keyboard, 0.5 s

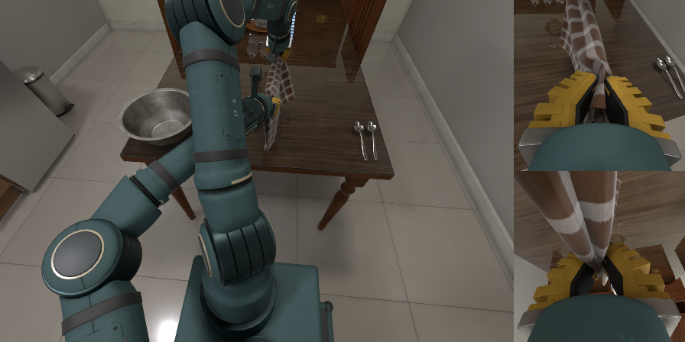R 74 413 761, 6 91 42, -99 0 15, 2. L 36 412 513, 39 43 82, 90 -1 -43, 2. Head -85 56. Camera 1408, 0 83 56, 100 0 0

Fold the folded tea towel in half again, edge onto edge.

R> a30 f33 w4 L> a30 f33 w5 k2 q5 j1
